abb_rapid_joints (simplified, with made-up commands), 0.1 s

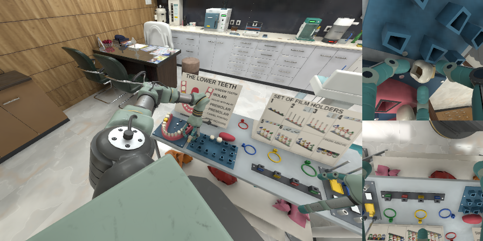R joints 92 33 -81 114 -126 121 130, 436 -120 256, 0 0 -100, 0 100 0, 142, tips 0 -82 147, 71 41 147, -71 41 147. L joints 63 60 -85 81 -117 106 -108, 389 410 22, -39 -16 -91, -2 -98 18, 42, tips 0 29 146, 25 -14 147, -25 -14 147. Torso joints 453. Base. Head 54 46. Camera 73 67 647, 40 57 -72, 81 -58 0
T_ROB_R: MoveAbsJ [92.0,32.7,-81.4,114.2,-126.1,121.3,130.4], v10, fine, tool0;
T_ROB_R: g_MoveTo 142.1;
T_ROB_R: Set_thumb [0.0,-81.8,146.7];
T_ROB_R: Set_index [70.7,40.8,146.7];
T_ROB_R: Set_middle [-70.7,40.8,146.7];
T_ROB_L: MoveAbsJ [62.6,60.0,-85.0,81.1,-117.2,105.9,-107.8], v10, fine, tool0;
T_ROB_L: g_MoveTo 42.1;
T_ROB_L: Set_thumb [0.0,29.1,146.2];
T_ROB_L: Set_index [25.3,-14.2,146.7];
T_ROB_L: Set_middle [-25.4,-14.2,146.5];
Set_torso [452.7];
Set_base [0.0,0.0,0.0];
Set_head [54.5,46.0];

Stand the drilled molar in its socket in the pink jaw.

T_ROB_L: MoveAbsJ [61.9,60.2,-84.8,81.5,-117.0,105.0,-107.9], v40, fine, tool0;
T_ROB_L: g_MoveTo 42.3;
T_ROB_L: Set_index [24.8,-13.6,146.4];
T_ROB_L: Set_middle [-25.8,-14.3,146.6];
Set_base [0.1,0.0,0.0];
